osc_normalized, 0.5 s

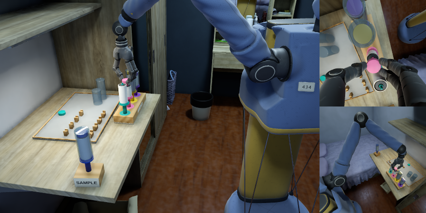R -143 -871 1083, 1 2 -100, 55 83 2, 29, tips 0 -26 176, 15 25 178, -15 26 177. Base. Camera 1242 -714 1658, -88 1 -48, 3 100 -2

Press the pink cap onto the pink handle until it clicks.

[-0.047, 0.018, -0.075, -0.011, -0.003, 0.001, 0.81, 0.000, 0.000, 0.000, 0.000, 0.000, 0.000, 0.000, 0.000, 0.000, 0.000, 0.000, 0.000]
